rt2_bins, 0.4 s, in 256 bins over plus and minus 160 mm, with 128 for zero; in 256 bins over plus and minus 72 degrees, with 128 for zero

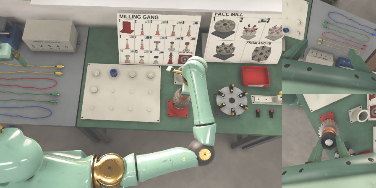R 387 -549 282, 1 0 -100, 97 -23 1, 35. L 482 156 415, 0 0 -100, 0 100 0, 110. Base. Camera 11 -350 1301, 34 0 -94, -5 -100 -1

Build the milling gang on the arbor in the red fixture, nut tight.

0 128 128 128 129 129 128 148 128 128 128 128 128 128 0 128 128 128
